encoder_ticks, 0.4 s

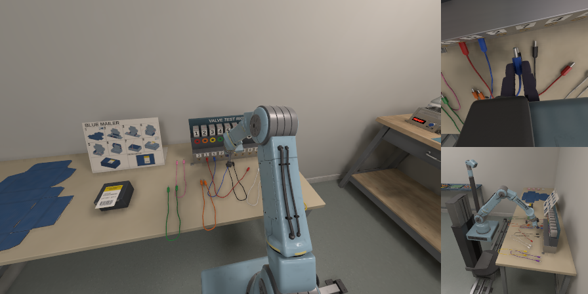R joints 6 37 10 99 -24 21 10, 672 17 104, 44 2 -90, 4 -100 0, 11. Torso joints 470. Base. Camera 25 170 671, 78 -14 -61, -17 -99 0
2113,2474,2166,3175,1780,2289,2158,11,470,0,0,2048

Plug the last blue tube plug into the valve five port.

2137,2509,2192,2991,1767,2458,2073,0,470,0,0,2048
